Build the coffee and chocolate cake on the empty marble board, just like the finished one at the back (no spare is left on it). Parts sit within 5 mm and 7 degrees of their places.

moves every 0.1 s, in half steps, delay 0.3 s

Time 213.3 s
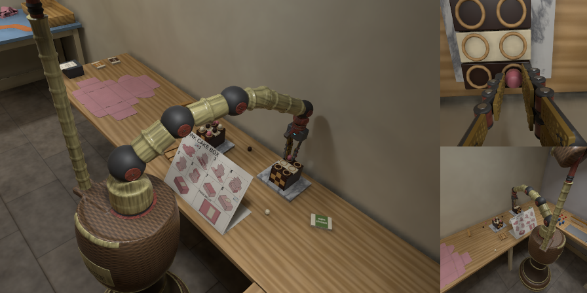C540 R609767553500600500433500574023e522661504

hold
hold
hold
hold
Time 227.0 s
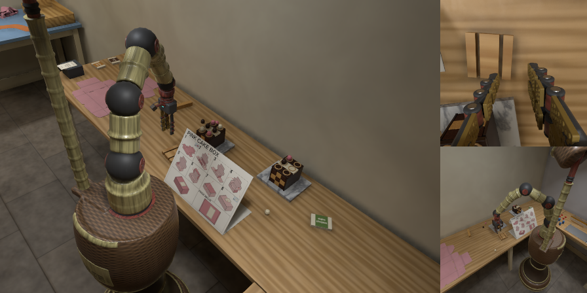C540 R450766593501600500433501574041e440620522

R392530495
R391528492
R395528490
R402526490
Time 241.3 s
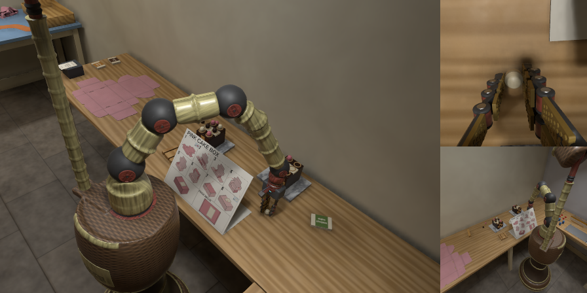C540 R577796488500600500433500574024e516642473

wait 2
R497470501
R499442502
R505410508
R508398514
R521394530
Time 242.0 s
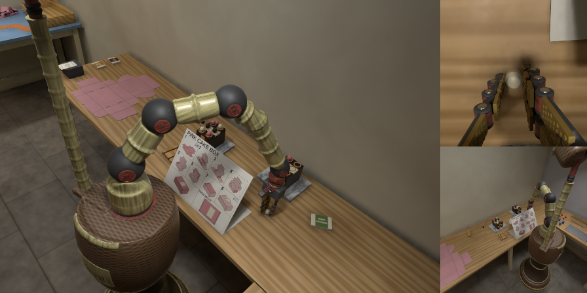C540 R577796488499600500433499574023e516641473

R530406545
R546430565
R556450580500500500500
R562466589
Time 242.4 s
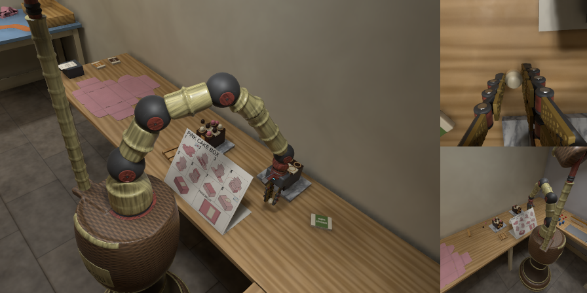C540 R579776491500600500433500574023e509630473

R564468590
R562470589
R562472589
R562476589
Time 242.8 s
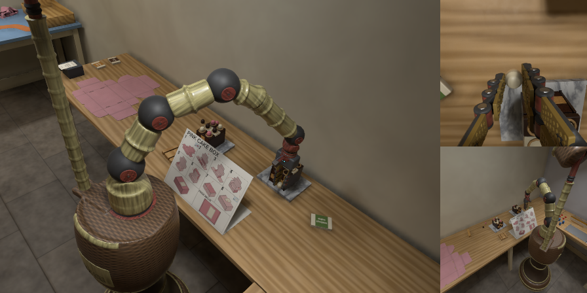C540 R590765506500600500433500574023e511631480

R564478590
R564482590
R560488585
R542508565
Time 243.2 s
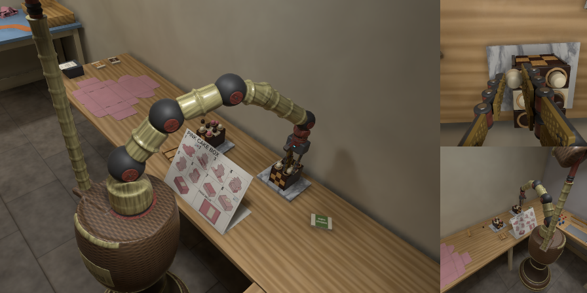C540 R601760522499600500433500574023e517641489

R525526539
R508526517
R502514504
hold
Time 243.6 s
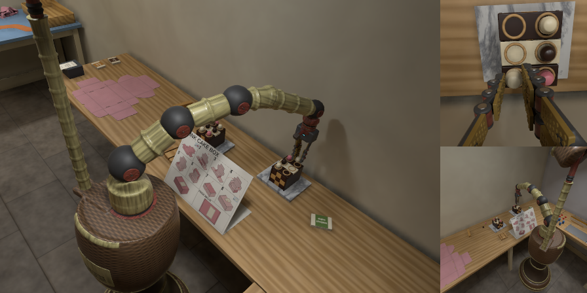C540 R615758541499600500433500574023e525657498

hold
hold
hold
R496508500
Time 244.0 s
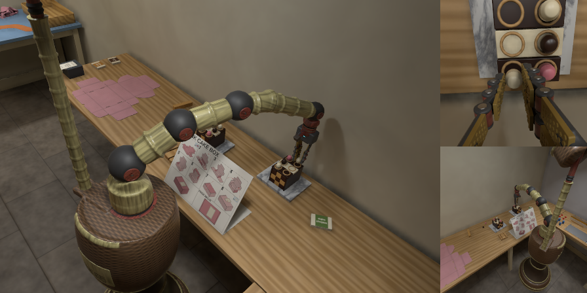C540 R617763543499600500433500574023e526662499

R497518498
R495522497
R497514498500500500508
hold
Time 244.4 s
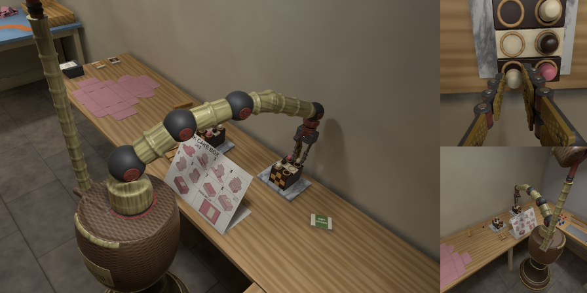C540 R617763544500600500433500574023e526663499

hold
hold
hold
hold
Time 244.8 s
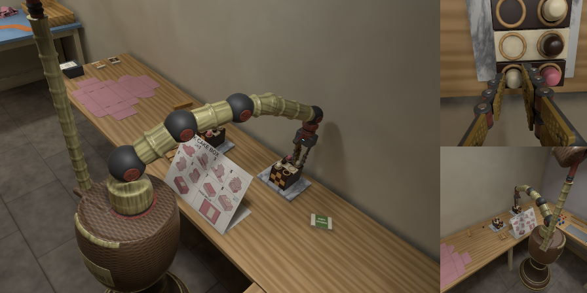C540 R617768543499600500433499574023e527665499

hold
hold
R496470500
R496444500
R497428501
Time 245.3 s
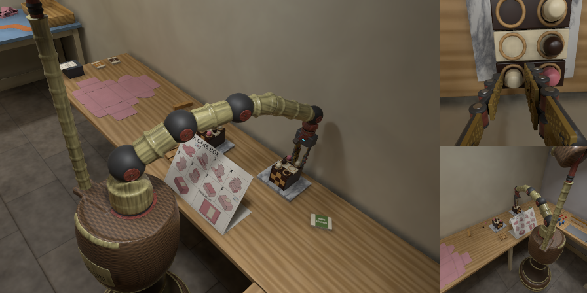C540 R617767543499600500433499574031e527665499

R495440497
R497464498
hold
hold
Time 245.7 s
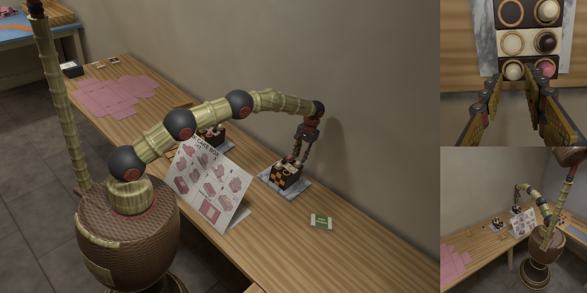C540 R617759544500600500433500574031e526660499

R496496500
hold
B501503500
B503513500
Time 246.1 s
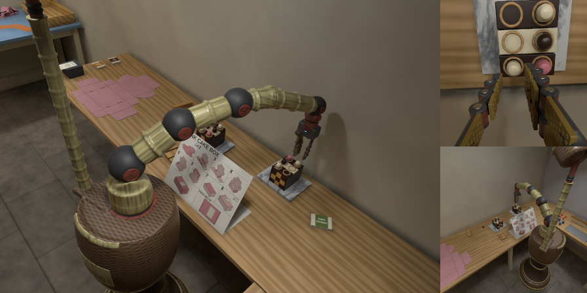C540 R617755543499600500433499574031e525659499

B506527500
B509542500
B512553500
B514560500
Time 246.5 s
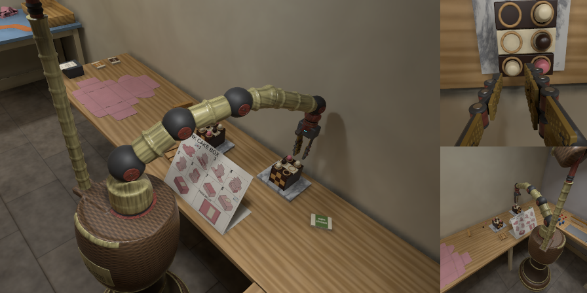C540 R616755544499600501433499574031e524658500

B515562500
B515561500
B513556500
B511547500
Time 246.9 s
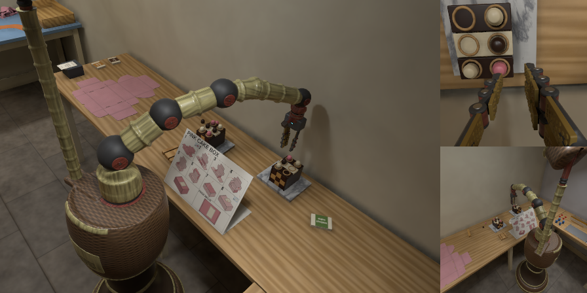C540 R601755560500600500433500574031e510658515

B508534500
B504519501
hold
hold
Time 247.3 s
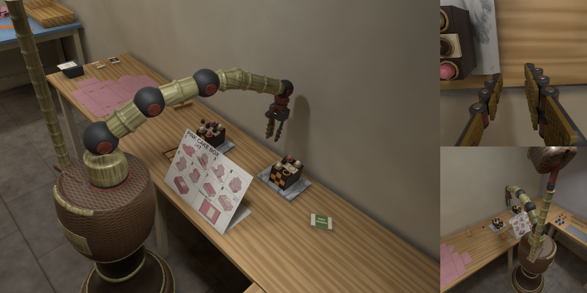C540 R586755577500600500433500574031e494659531

hold
hold
hold
hold
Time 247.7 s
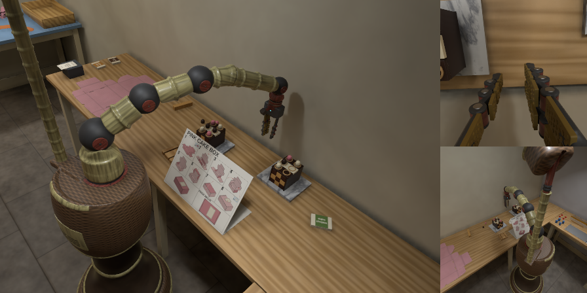C540 R583755580500600500433500574031e491659535

hold
hold
R498498496
hold
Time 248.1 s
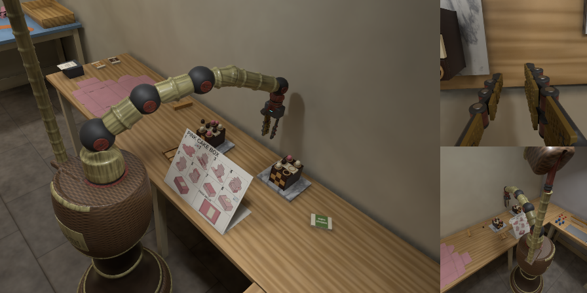C540 R583755580499600500432499574031e491658535

R492496502
R477496518
R460500536500500500503
R440510557
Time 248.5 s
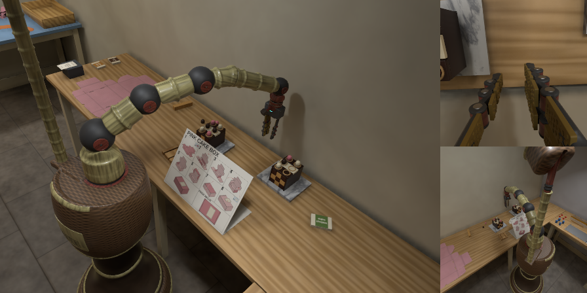C540 R583755580499600500433499574031e491659535

R426518572500500500504
R419522579
R419524579501500498505
R420524577
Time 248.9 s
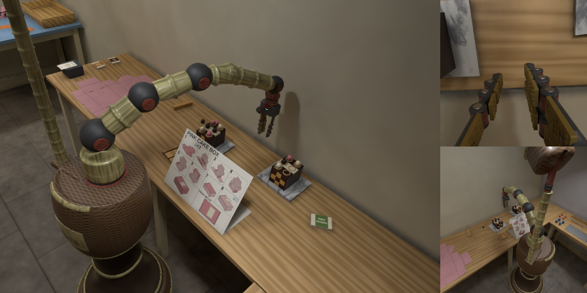C540 R576756586499600500433499574031e488656538

R420524577500500500500
R420524577
R419526579500500500503
R419526579
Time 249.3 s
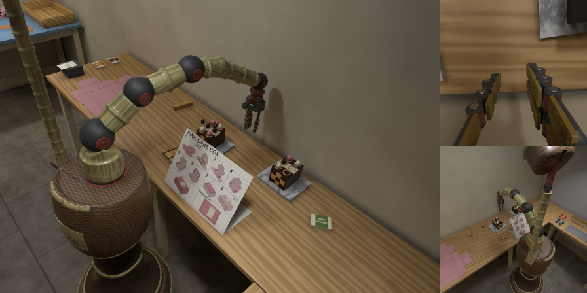C540 R561762603500600500433500574037e480653547

R421524580
R420526577
R420526577
R420526577
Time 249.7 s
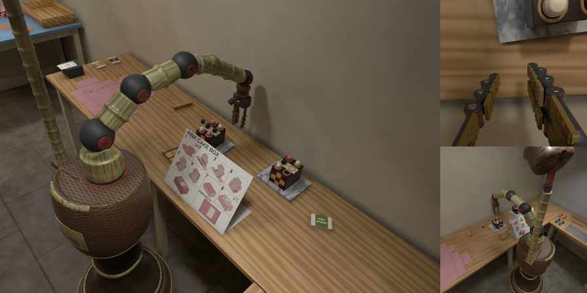C540 R545768619500600500433500574040e473654556

R422526578502500501503
R426524576
R430526569
R444522554501500498500
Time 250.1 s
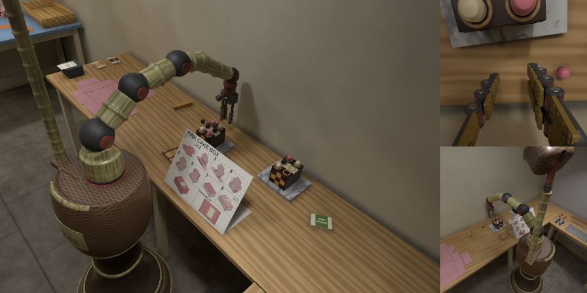C540 R530774635500600499433500574040e466658565

R459518538
R479508518
hold
hold
